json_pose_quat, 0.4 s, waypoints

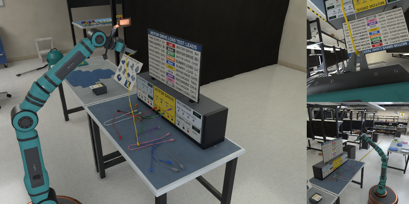R 691 -107 658, 87 -12 -48, 14 99 0, 11. Camera -125 -1305 1070, 56 69 -46, 77 -64 -2
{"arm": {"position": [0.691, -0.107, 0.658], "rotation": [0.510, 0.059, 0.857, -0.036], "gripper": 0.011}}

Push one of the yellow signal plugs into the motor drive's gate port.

{"arm": {"position": [0.701, 0.027, 0.546], "rotation": [0.438, 0.059, 0.897, -0.030], "gripper": 0.000}}
